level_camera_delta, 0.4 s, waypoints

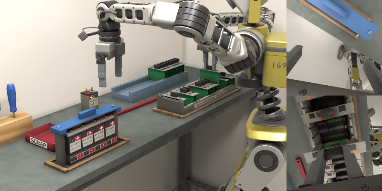R 291 551 2044, 2 100 5, 78 2 -63, 31. L -106 422 1441, 0 100 0, 35 0 94, 110. Base. Camera 687, 0 32 95, 100 1 0

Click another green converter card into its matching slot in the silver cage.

R498532501501500501469 L500500500
